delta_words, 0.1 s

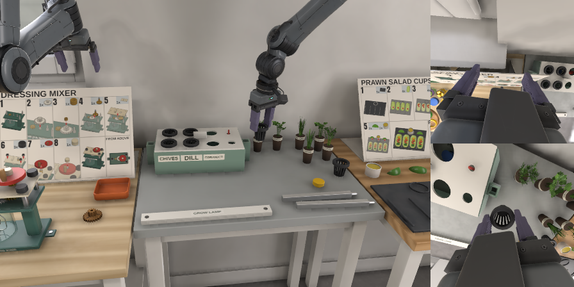R 157 466 1078, -6 99 9, 80 0 60, 52. L -429 285 1112, 0 94 34, 100 0 0, 94. Base. Camera 617, 0 45 89, 100 -1 0

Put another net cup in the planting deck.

R left 48 up 15 away 18 cw 1 close 3 L right 0 B500500500
